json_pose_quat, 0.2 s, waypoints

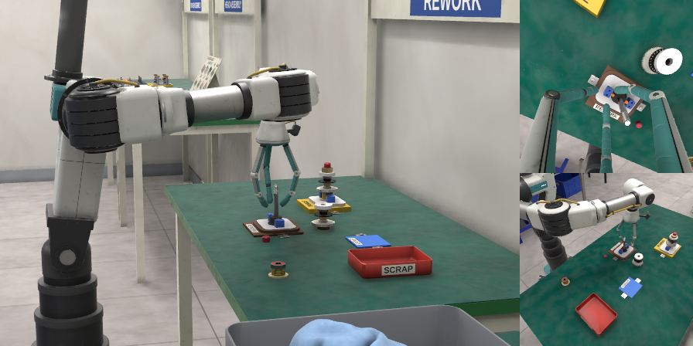R 513 223 62, 0 0 -100, -2 -100 0, 36, tips 0 -24 199, 21 12 199, -21 12 199. Camera -47 -1779 533, 25 95 -19, 97 -26 0
{"arm": {"position": [0.513, 0.223, 0.062], "rotation": [0.000, 1.000, -0.009, 0.000], "gripper": 0.036, "thumb": [0.000, -0.024, 0.199], "index": [0.021, 0.012, 0.199], "middle": [-0.021, 0.012, 0.199]}}

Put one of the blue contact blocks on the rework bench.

{"arm": {"position": [0.513, 0.223, 0.032], "rotation": [0.001, 1.000, -0.012, -0.002], "index": [0.021, 0.013, 0.199], "middle": [-0.020, 0.011, 0.199]}}
